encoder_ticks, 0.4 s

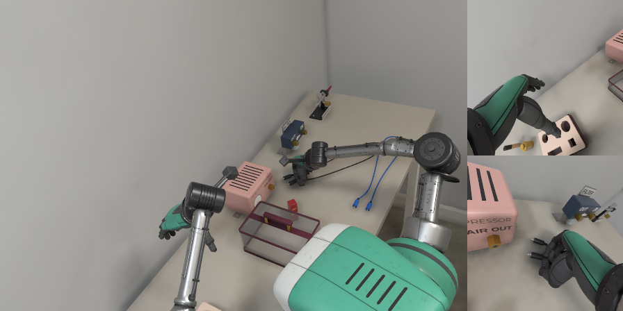R joints 23 126 -6 106 90 -46 74, 605 -463 3, 12 13 -98, 73 -68 0, 0, tips 17 37 106, 19 53 108, 7 43 64, -9 41 57, -21 40 52. L joints 156 24 -78 81 90 -104 57, 565 49 279, 0 0 -100, -100 0 0, 96, tips 15 12 123, 21 -106 124, 4 -106 125, -13 -107 122, -28 -104 102. Torso joints 36. Base. Camera -24 454 1053, 55 -56 -62, -79 -59 -17
2306,3482,1983,3256,3071,1523,2893,0,17,37,106,19,53,108,7,43,64,-9,41,57,-21,40,52,3826,2325,1164,2970,3074,870,2696,96,15,12,123,21,-106,124,4,-106,125,-13,-107,122,-28,-104,102,36,0,0,2048

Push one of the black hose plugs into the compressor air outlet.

2301,3551,2036,3283,3080,1414,3083,0,19,47,101,21,43,102,7,44,63,-10,41,57,-21,41,51,3825,2324,1164,2969,3074,870,2696,96,15,12,123,21,-106,124,4,-106,125,-13,-107,122,-28,-104,102,37,0,0,2048
